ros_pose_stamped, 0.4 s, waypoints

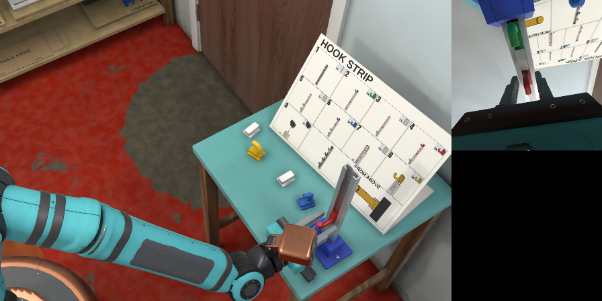R 631 -572 149, 92 -39 2, 39 92 0, 34. Camera 84 -691 1243, 45 31 -84, 57 -82 0
pose: {position: {x: 0.6314, y: -0.5720, z: 0.1492}, orientation: {x: 0.139, y: 0.687, z: -0.142, w: 0.699}}
gripper: {position: 0.0340}

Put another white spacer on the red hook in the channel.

pose: {position: {x: 0.5992, y: -0.5559, z: 0.1519}, orientation: {x: 0.136, y: 0.690, z: -0.138, w: 0.697}}
